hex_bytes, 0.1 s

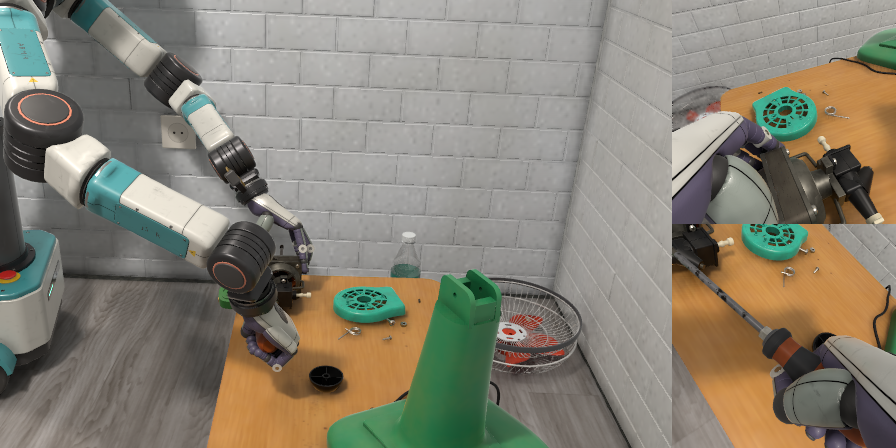R -103 635 877, -42 91 3, 84 37 40, 0, tips 36 78 80, 20 31 75, 6 29 74, -8 26 69, -19 28 64. L -82 620 1169, -4 88 -47, -100 -7 -4, 73, tips 14 -8 123, 21 -97 121, 5 -96 123, -11 -95 119, -28 -91 104. Camera 951, 2 41 91, 100 -4 0

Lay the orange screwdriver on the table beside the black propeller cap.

77E8257F578876F806FFF800800800800800800800800800800800800800800800800800800800800800600800800800800800800800800800800800800800800800
